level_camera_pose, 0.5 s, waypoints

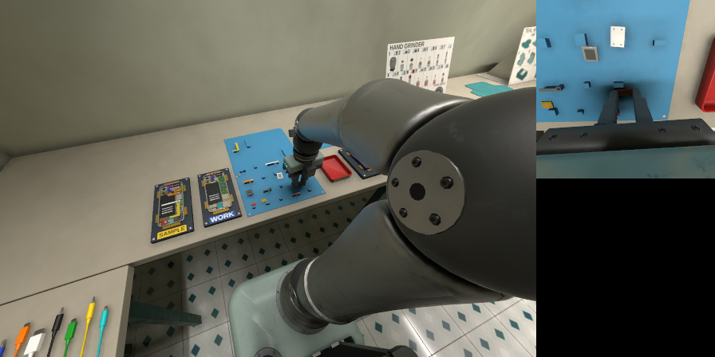R 103 467 376, 0 100 0, 92 0 39, 21. Camera 485, 0 76 65, 100 0 0
R526617344500600500592500539021

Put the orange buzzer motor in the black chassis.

R511612339500600500592500539018
